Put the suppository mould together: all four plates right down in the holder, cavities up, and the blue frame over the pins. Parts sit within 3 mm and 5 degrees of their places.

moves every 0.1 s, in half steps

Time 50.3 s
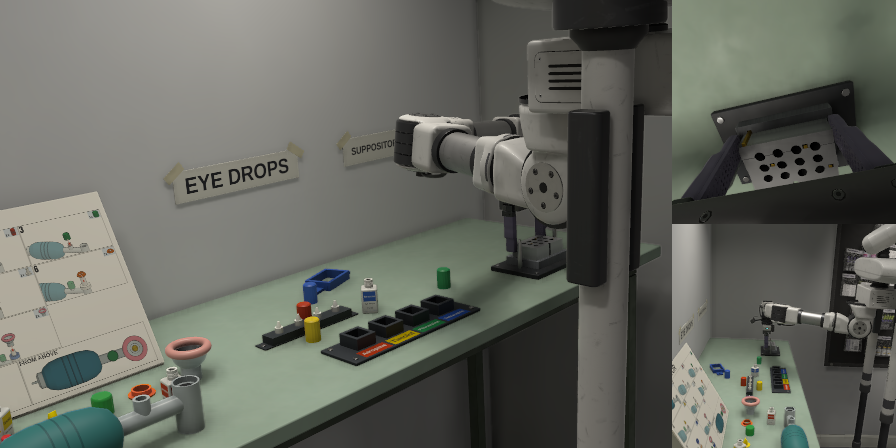C513 R591611651499600500575501566089e533544582

hold
R500504500500498500510
R500504500500498500508
hold
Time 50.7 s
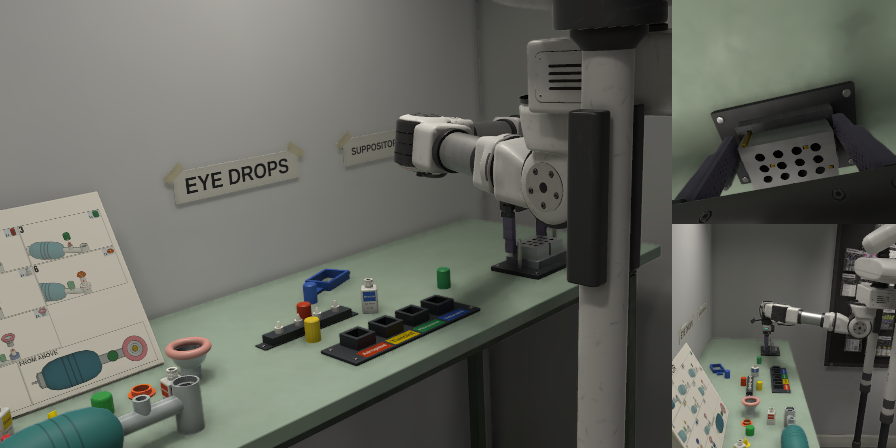C513 R591611651499600500575501566099e533545582

hold
R500498500
hold
hold
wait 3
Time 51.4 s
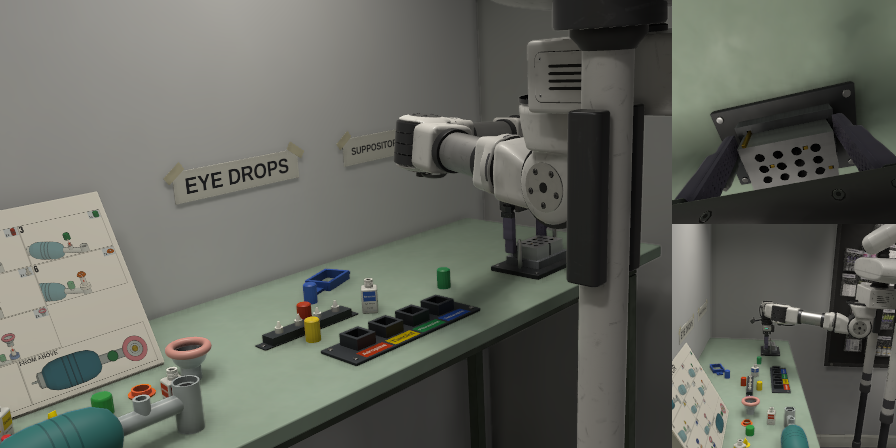C513 R591611651499600500575501566097e533545582

R500476500
R494450501500502500493
R468436499500504500500
R436438494500510500481
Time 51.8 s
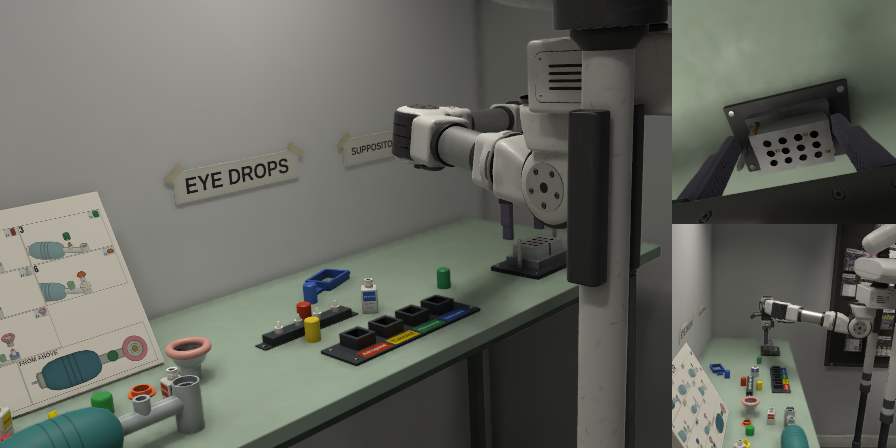C513 R589602651499600500576501565090e531540581

R405458493501524498500
R384482490501536498500
R377496489500544500500
R378500492500548500500
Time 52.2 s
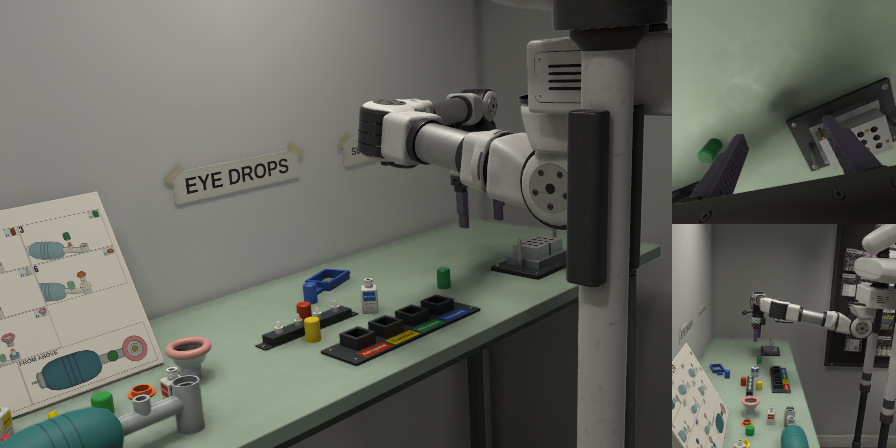C513 R565596649499600501589501545078e517537572

R379502491500550500500
R377502489501550498500
R376500491501550498500
R376500491500550500500
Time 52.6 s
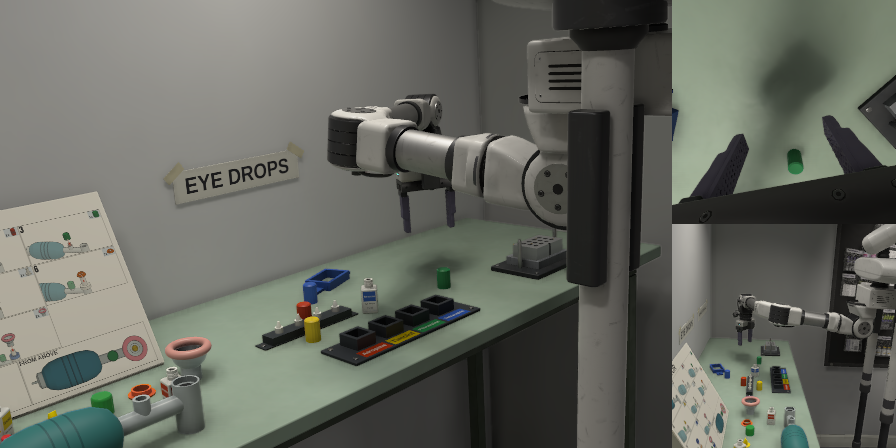C513 R538597647500600501600500509078e505539562

R376500491500550500500
R376500491500550500500
R377502489500550500500
R380504492500550500500
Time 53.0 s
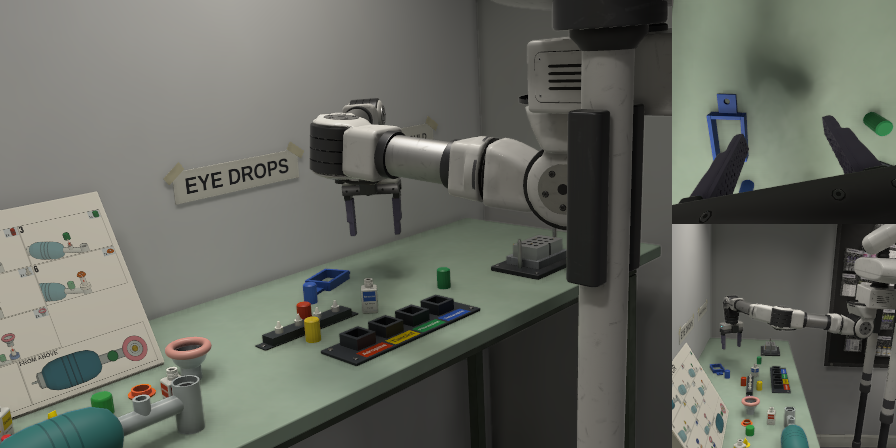C513 R511597645500600500596500472078e498540555

R388514492502540501500
R399524491502528501500
R431534495500516500500
R466536499
